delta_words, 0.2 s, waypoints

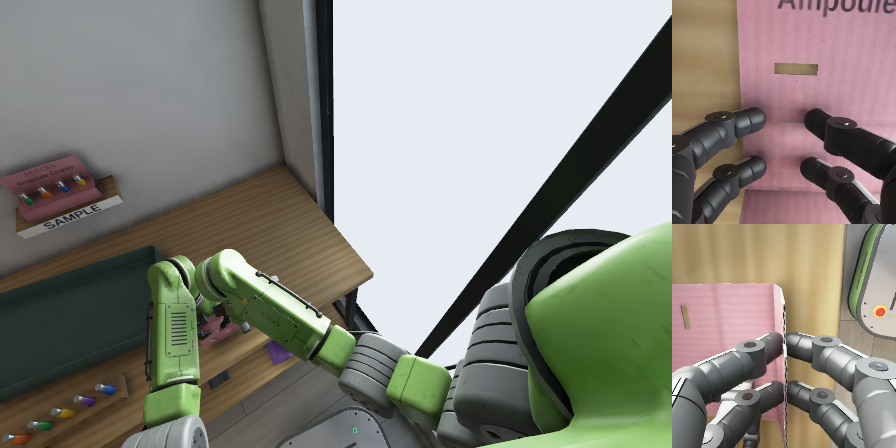R -215 728 279, -6 99 9, 54 11 -83, 0, tips 19 -6 146, 18 6 145, -18 6 146, -18 -6 146. L -329 796 284, 0 100 0, 83 1 55, 24, tips 18 20 146, 18 -20 146, -18 -19 147, -18 20 146. Base. Camera 812, 0 79 61, 100 0 0

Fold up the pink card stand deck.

R left 7 down 2 away 10 tipnear 8 tipright 5t500512494i500484492m500482490r500518491 L right 1 down 5 near 1 tipaway 0 close 1t500500500i500500500m500501500r500500501
